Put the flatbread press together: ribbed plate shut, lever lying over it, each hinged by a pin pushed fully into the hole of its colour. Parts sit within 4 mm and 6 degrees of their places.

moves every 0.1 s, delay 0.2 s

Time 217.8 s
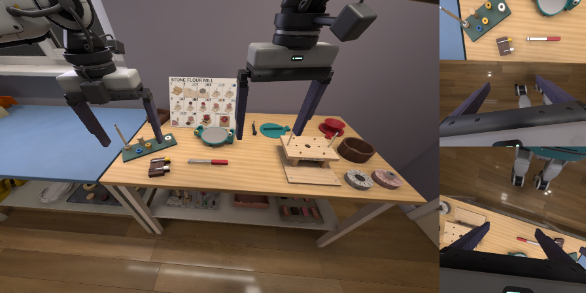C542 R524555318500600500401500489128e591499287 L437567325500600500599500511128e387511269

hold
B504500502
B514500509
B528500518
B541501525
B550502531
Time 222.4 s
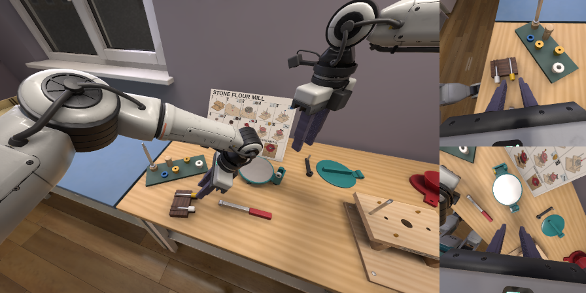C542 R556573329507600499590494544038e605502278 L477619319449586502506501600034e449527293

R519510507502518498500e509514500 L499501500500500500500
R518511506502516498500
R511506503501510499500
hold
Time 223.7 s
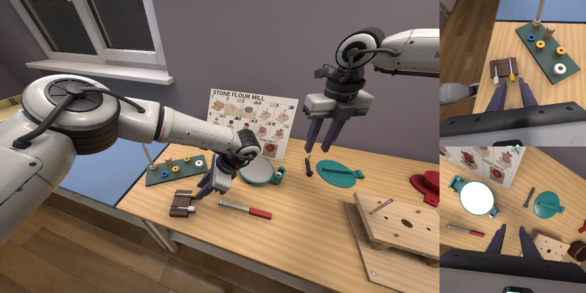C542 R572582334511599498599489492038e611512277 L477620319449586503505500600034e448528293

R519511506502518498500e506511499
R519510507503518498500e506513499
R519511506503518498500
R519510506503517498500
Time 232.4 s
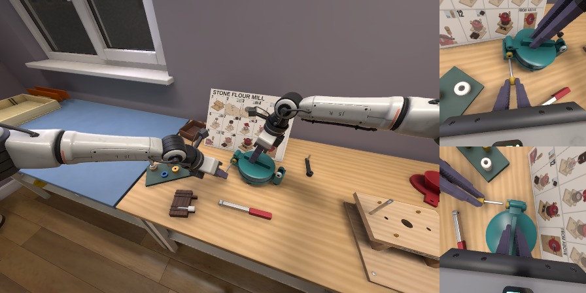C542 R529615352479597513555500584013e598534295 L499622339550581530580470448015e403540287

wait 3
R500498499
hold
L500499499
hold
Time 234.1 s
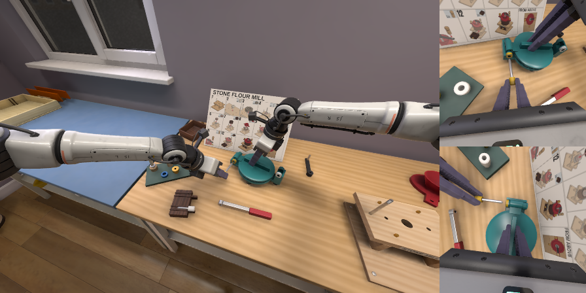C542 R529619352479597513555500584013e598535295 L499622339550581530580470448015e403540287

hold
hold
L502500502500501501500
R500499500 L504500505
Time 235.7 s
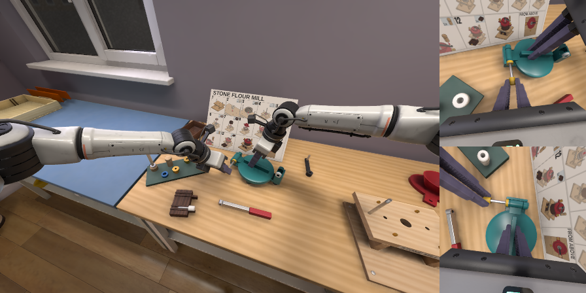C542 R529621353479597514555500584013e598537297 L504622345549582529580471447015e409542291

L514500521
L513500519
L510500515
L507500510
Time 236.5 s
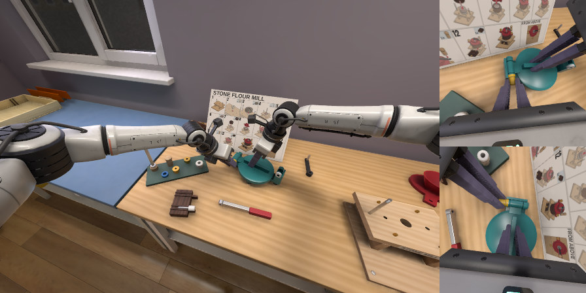C542 R529621353479597514555499584013e598537296 L509622354549582529580471447015e418545293

R500499500500499500523
R499498500500500500500
hold
R500498500
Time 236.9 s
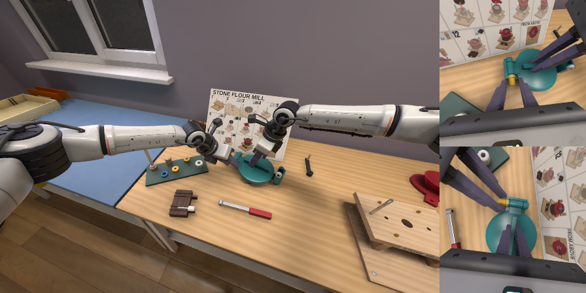C542 R529621352479597514554499584013e598537295 L509622353549582529580471447034e417545292

hold
hold
hold
hold
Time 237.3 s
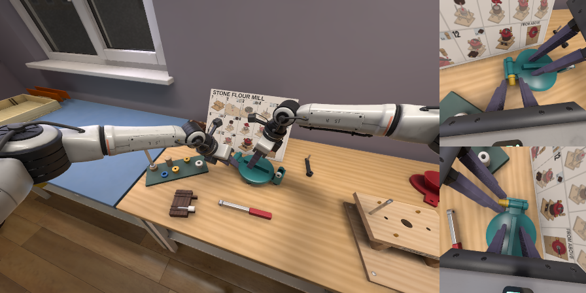C542 R529620353479597514555500584036e598537296 L509622353550582530580471447034e417545292

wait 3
R500501500 L499501501
hold
R500501500
hold
hold
R502491499 L496494496
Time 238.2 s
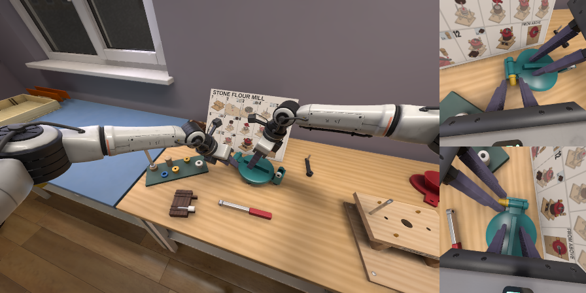C542 R529620352479597514555500584036e598537296 L509622354550582530580471447034e417545292

R504480497500499500500 L490487492
R506467495500497500500e508484493 L482479487497496500500
R505460492500495500500e508480492 L475476483493491501500
R492466484500493500500e505485495 L469479482491488501500e477475489
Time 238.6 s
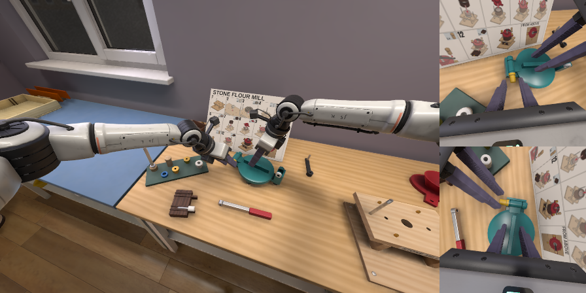C542 R530614351479597514554500584036e600535294 L506618351549582530580471448034e414543291

R477478475499492500500e498491500 L464487484490487501500
R466493470499491500500e490494506 L461494487490486501500
R461504469500491500500 L460499488490486502500
R459509468500490501500 L461500489491486502500
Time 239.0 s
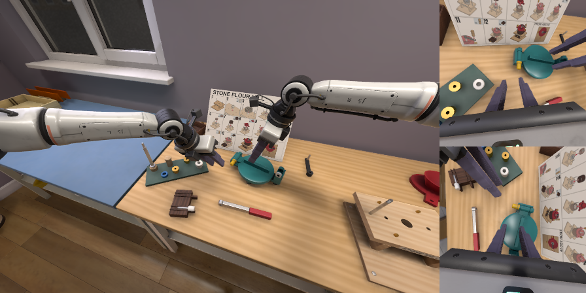C542 R524601343477597511544500590036e601528292 L491610344543586527589466468034e403533287

R459509468500490501500 L463500490491486502500
R459509468500490501500 L462500490492486502500
R458509468500490501500 L462501489492485502500
R458509468500490502500e471501513 L461501489492485503500
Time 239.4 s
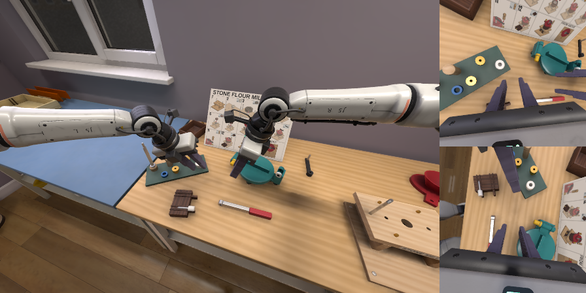C542 R506605329476597508530500595036e594528297 L474610339535591524594466493034e393530281

R459509468500491502500e469500512 L460500489492485503500
R460509469500491501500 L458499489493485502500
R461511470500492501500 L457500489494486503500e482495481
R468517479500494501500 L466501491495490502500e487495485
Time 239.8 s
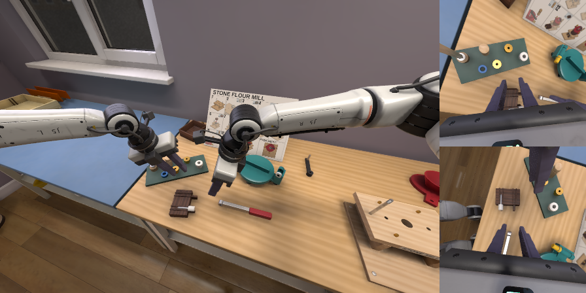C542 R488609314473596505516500599036e581528303 L456610334527594520593470519034e384528273

R479522488500495501500 L477500494497493501500
R489519496500497501500 L488500497
R495513499
R498507500 L500500500
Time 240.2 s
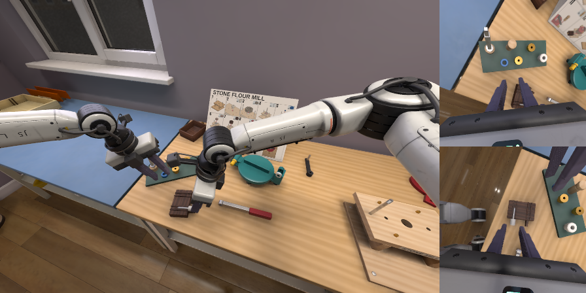C542 R476617306472596502506500600036e568532306 L443610330522596518590473535034e378526266

hold
hold
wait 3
R500500501
hold
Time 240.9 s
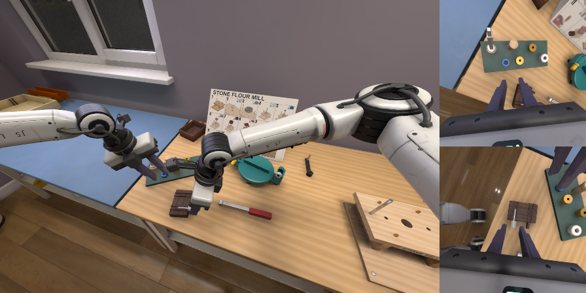C542 R475620306472596502506500600036e566534307 L442610330522596518590473534034e377526265

hold
hold
R498505500
R496511501
R496515501
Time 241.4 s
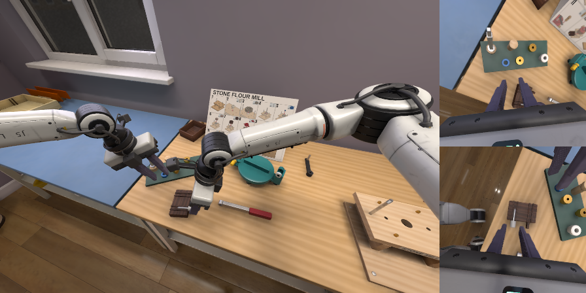C542 R475620306472596502506500600036e566535307 L442610330522596518590473534034e377526265

R496515500500500500464
R497511500
R498506500
hold
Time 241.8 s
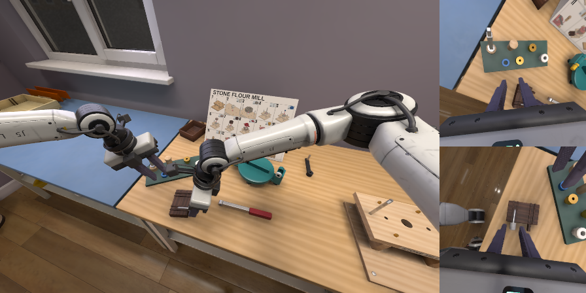C542 R473625306472596502506500600036e564538307 L442610330522596518590473534034e377526265

hold
hold
L500500500
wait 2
R500495500500501501500
R500489500499504501500
R501485502499509502500
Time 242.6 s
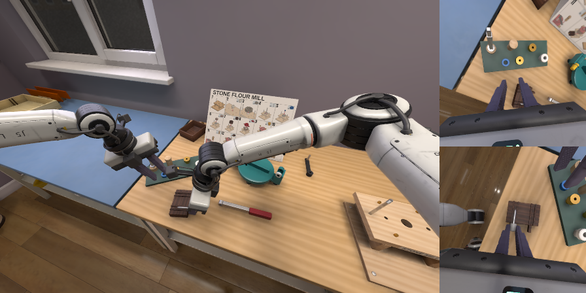C542 R473626306472596502507500600015e563539307 L442610330522596518590473534034e377526265

R503485504499514502500
R505487506498516503500
R507490508498516503500
R508492509498516504500e514493497
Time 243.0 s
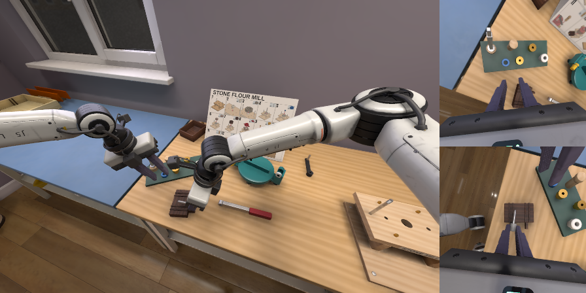C542 R473620308469595505523502597015e566536307 L442610330522596518590473534034e377526265

R508492508498517504500e513493497
R508491508498517504500
R508492508498516504500
R507492508497516504500
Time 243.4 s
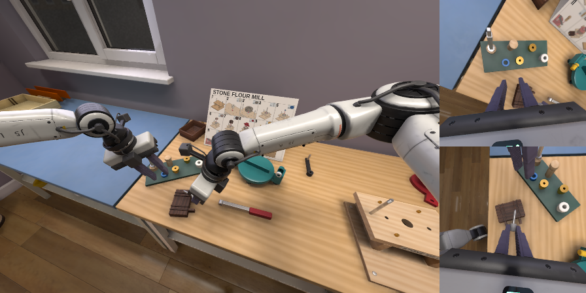C542 R477616311466593511547507588015e572534306 L442610330522596518590473534034e377526265

R507491508497516505500
R508491509498516505500
R509492508498515505500
R508493507498512504500
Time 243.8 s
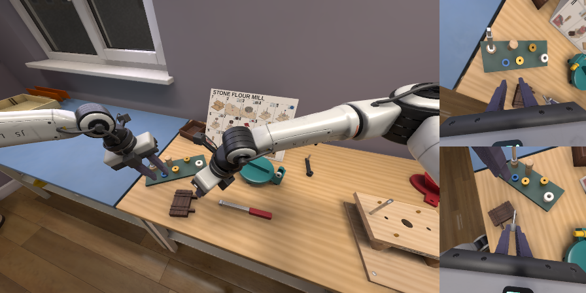C542 R480612315462591516566515573015e578533304 L442610330522596518590473534034e377526265

R505494505498508502500
R502497503499504501500
hold
hold
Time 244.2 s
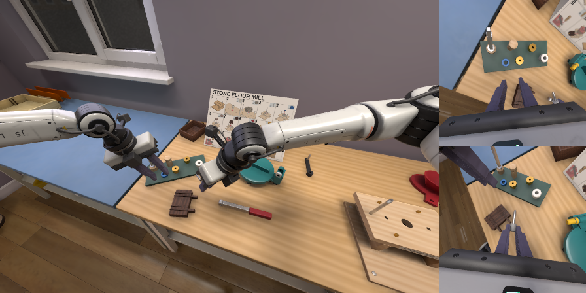C542 R483609318461590520576520561015e583534303 L442610330522596518590473534034e377526265

B499500499
B500500491
B500500477
R501500501 L501500501 B500500461
B501500447
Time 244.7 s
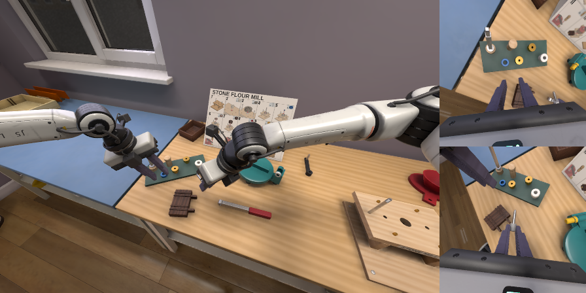C542 R483609318461590520577520561015e584534303 L442610330522596518590473534034e377526266

R501500500 L501500500 B501500438
R501500500 B501500434
L501500500 B500500435
B500500439
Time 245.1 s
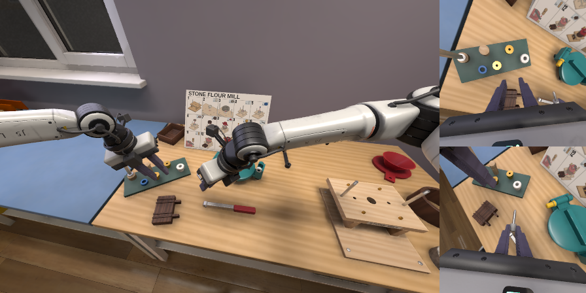C542 R483609318460590520577520561015e584534302 L443610330522596518590473534034e378526265

B501500447
L499500500 B501500460
B500500476
L499500499500500500500 B500500491
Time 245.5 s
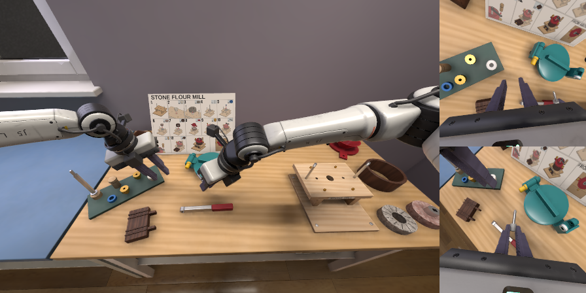C542 R483609318460590520577520561015e584534303 L443610330522596518590473534034e378526266

R498500499 L498500499
L499500500
hold
hold
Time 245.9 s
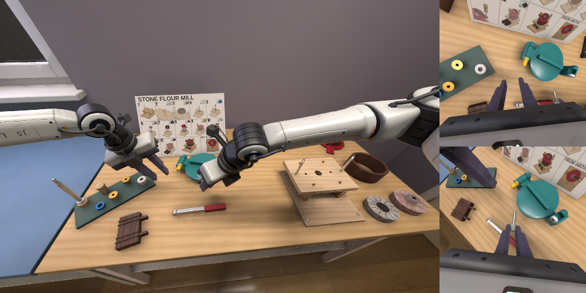C542 R483609318460590520577520561015e583534303 L442610330521596518590474534034e377526266

hold
hold
R509496501500501500500 L504500497499497501503
R519491503500503501500 L509501494498493501500
R530486505499504502500 L514501491496489502500
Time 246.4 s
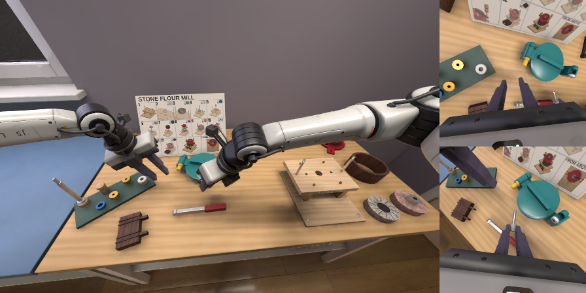C542 R483609318461590520577520561015e583534303 L443610330521596518590473534034e377526265

R538483507498505502500 L517501488495486503500
R542482507498507502500 L518501488495484504500
R543481507498508503500e540495470 L517501489495484504500
R543481508498508503500e539496467 L516501489496484503500
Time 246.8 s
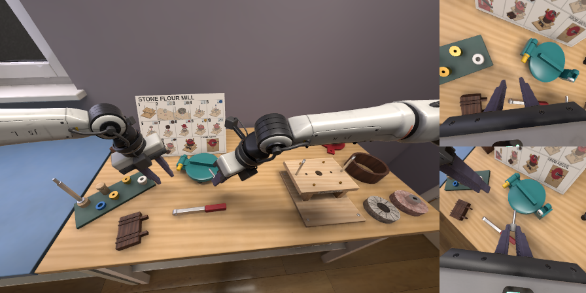C542 R496604320460589521580523556015e597532296 L448610326516598516584478550037e382524270

R543481508498508503500e534498466 L515501489496483503500
R543481507498508502500 L514501490496483504500
R544481507498508502500 L514501490497484504500
R543481508498507503500 L514501490497484504500
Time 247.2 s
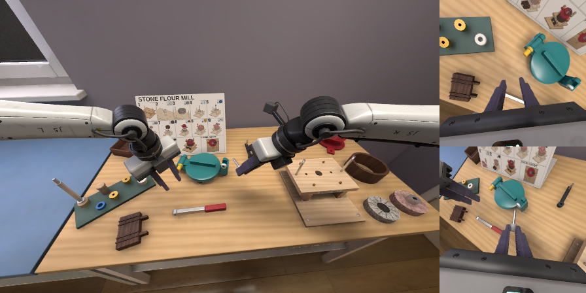C542 R515595324458587524585529545015e614531282 L455611321507599512570487571037e390520276

R540482508499506503500 L514501490497483504500
R531486506499505501500 L515500491498483504500e525492511
R521491503499503500500 L514500491499484505500
R511495502 L514501490499484505500
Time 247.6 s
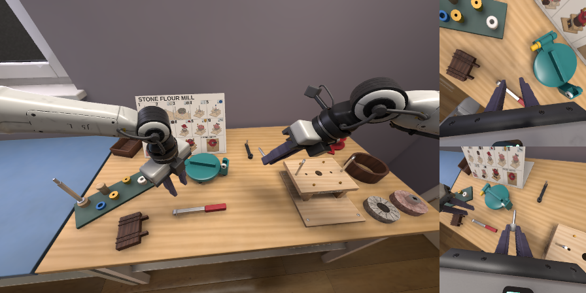C542 R534586327456586527588534535015e625533266 L462612317498600507550495587037e400518282

L514501489499483505500
R500500500500500500500 L515501490499483505500
L515501490499484505500
L515503489500484505500
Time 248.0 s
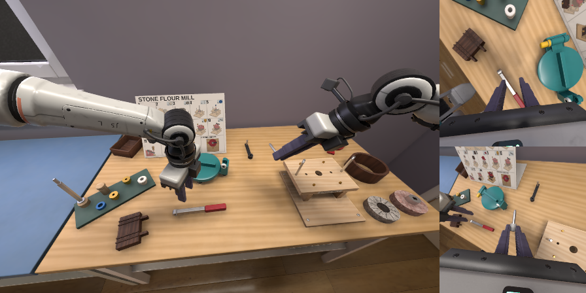C542 R540584328457586527588534532015e627533263 L468612312488599504526499597037e411515286

L514507489501484505500
L507513493501486505500
L499516496500488504500
L496515499500492503500
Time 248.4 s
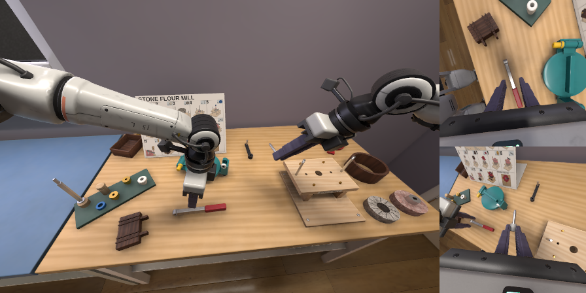C542 R540584328457586527588534532015e627533262 L475613308480598500501500600037e423515290

L497511499501496501500
L498507500
L499503500500500500500
hold
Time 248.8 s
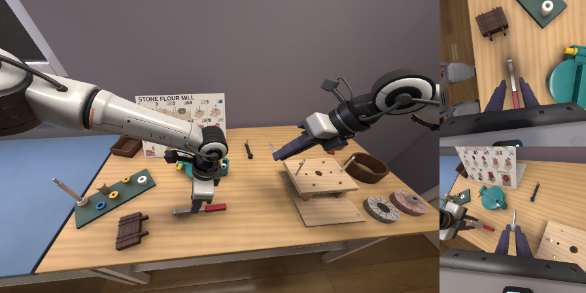C542 R540584328457586527588534532015e627534262 L474620307475597497488500599037e427519291

L500500500500500500500
hold
hold
L498507500e502500500
L496514500
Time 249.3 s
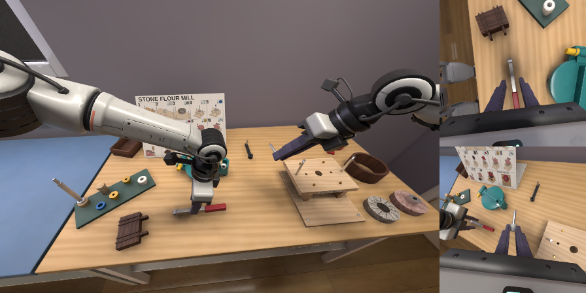C542 R540584328457586527588534532015e627534262 L474620307475597497488500599037e427519291

L495518500
L495519500500499500463
L496515499
L499508500
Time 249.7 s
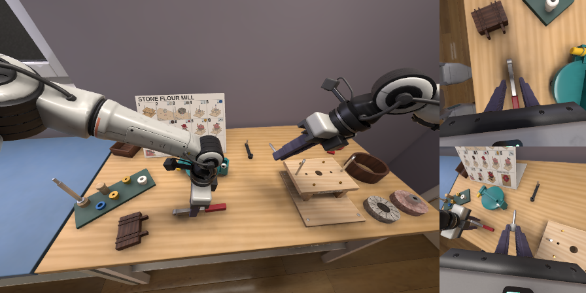C542 R540584328457586527588534532015e627533262 L472627307475597497487500599037e427521292

L500503500
hold
hold
hold
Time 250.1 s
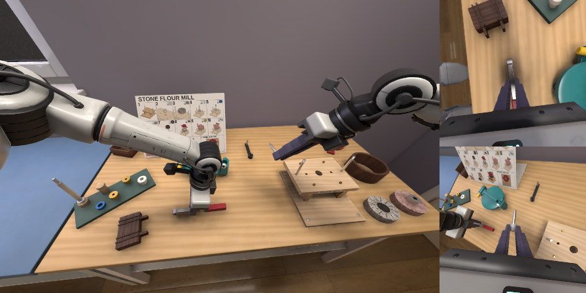C542 R540584328457586527588534532015e627533262 L471630307475597497487500599012e427524293

hold
L500493500501498500500
L500485500502495499500
R500500500 L501483501502490498500
L501484502503485498500
L502485504503483498500
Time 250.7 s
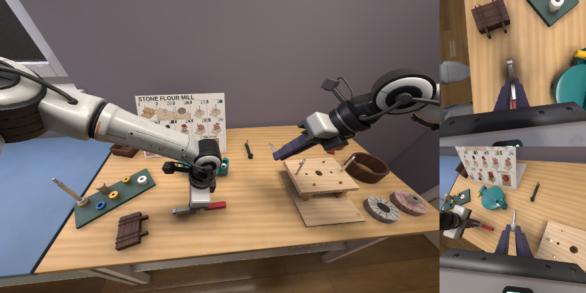C542 R540584328457586527588534532015e627533262 L471627306476597498483498599012e426521292

L503486507504483497500
L503487509504482497500
L503489508503482497500
L503490509503483497500
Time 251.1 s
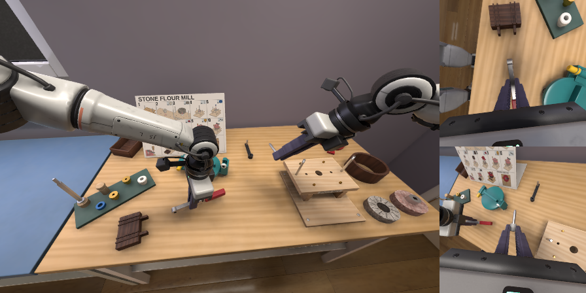C542 R540584328457586527588534532015e627533262 L472620308480598497459494591012e423517290

L503490510503483497500
L503491510503482497500
L504492510502482497500
L504493511502482498500e502495499
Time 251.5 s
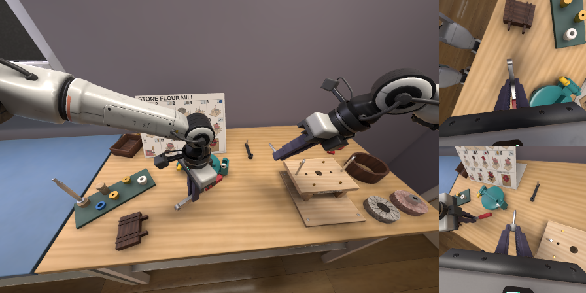C542 R540584328457586527588534532015e627533262 L474615312485599497436493576012e421515289

L504494511502483498500e502495499
L504494510502483497500e500497499
L503494510502482497500
L503494511501482497500
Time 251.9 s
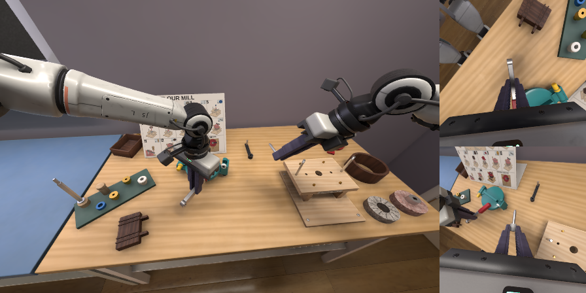C542 R540584328457586527588534532015e627534263 L475612317490599497417493555012e421514289

L504495511501482497500
L504496510501482498500
L503496510501482498500
L503495510501483497500
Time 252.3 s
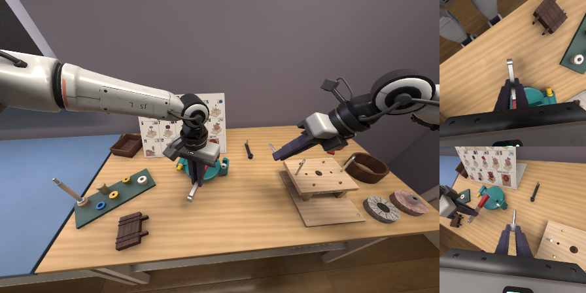C542 R540584328457586527588534532015e627534262 L477610322496600496405497530012e421513288

L503495511500483497500
L504496511500482498500
R499501500 L504496511500482498500
R492505499499502501500 L503495511500482497500
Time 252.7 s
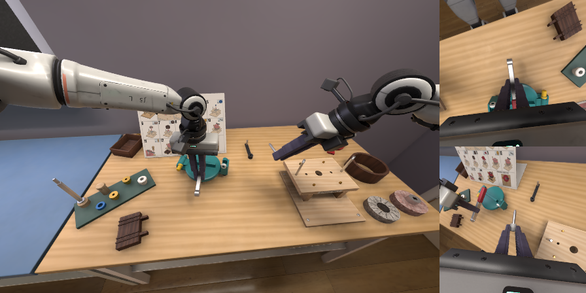C542 R540584328457586527588534532015e627534263 L478608327500600496400501502012e421514288

R482510498499504502500 L503496511499482497500
R471516498499507503500 L503496511499483497500
R463521498498510505500e487498523 L504496511499483498500
R459522497497512506500 L504496511499482498500
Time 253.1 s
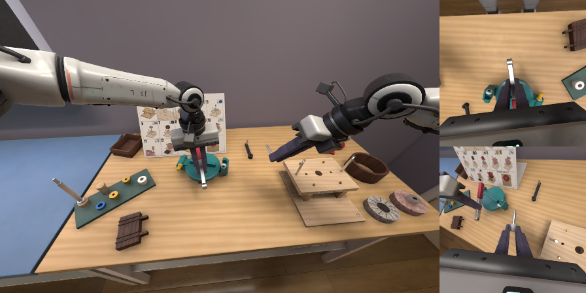C542 R536586327456586527589536529015e626534265 L480606332505600496404504474012e422514289

R458522496497513507500 L504496511498482497500
R458524496496513507500 L503495512498482497500
R458524496496513507500 L504496512498483498500
R458523497497513507500 L504496511498483498500
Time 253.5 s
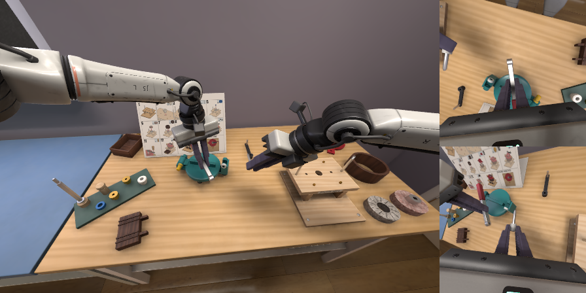C542 R518596326455583532589544512015e618533277 L482604337510599496415507448012e423515289

R460523498497512507500e470515529 L504496512498482498500
R471522502497510506500 L504496513498482497500
R484521506498507505500 L504496513497483497500
R494516508499504503500 L505496513497483498500
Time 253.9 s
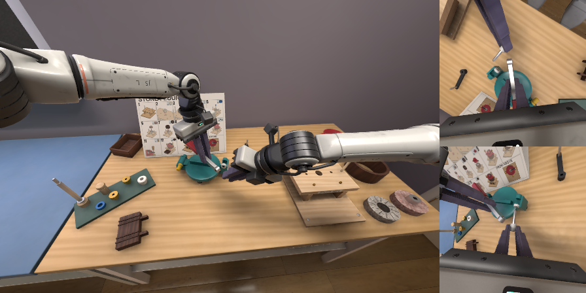C542 R499607325453581536585553492015e605539291 L483602342515599496432507427012e425516290

R500510506500502501500 L505498513497482498500
R502506504 L503504512497482498500
L503508510497483497500
L503511506497484497500
